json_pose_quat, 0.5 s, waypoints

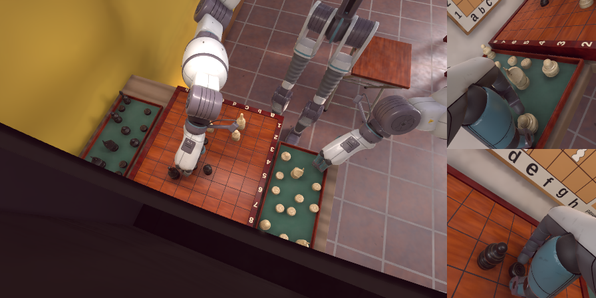R 758 -191 51, 0 -10 -99, 100 4 0, 12, tips 22 36 153, 24 80 155, 9 55 85. L 502 187 41, 1 0 -100, -92 38 -1, 15, tips 21 -34 154, 23 -83 154, 9 -54 93. Base. Camera 890 30 754, -31 -21 -93, -53 85 -1
{"right": {"position": [0.758, -0.191, 0.051], "rotation": [0.036, 0.691, 0.721, -0.036], "gripper": 0.012, "thumb": [0.022, 0.036, 0.153], "index": [0.024, 0.080, 0.155], "middle": [0.009, 0.055, 0.085]}, "left": {"position": [0.502, 0.187, 0.041], "rotation": [0.001, -0.555, 0.832, -0.003], "gripper": 0.015, "thumb": [0.021, -0.034, 0.154], "index": [0.023, -0.083, 0.154], "middle": [0.009, -0.054, 0.093]}, "base": [0.000, 0.000, 0.000]}

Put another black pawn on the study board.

{"right": {"position": [0.758, -0.191, 0.052], "rotation": [0.036, 0.694, 0.718, -0.036], "gripper": 0.013, "thumb": [0.022, 0.035, 0.153], "index": [0.024, 0.081, 0.155], "middle": [0.009, 0.054, 0.085]}, "left": {"rotation": [0.002, -0.545, 0.838, -0.003], "gripper": 0.006, "thumb": [0.021, -0.041, 0.154], "index": [0.023, -0.077, 0.155]}}
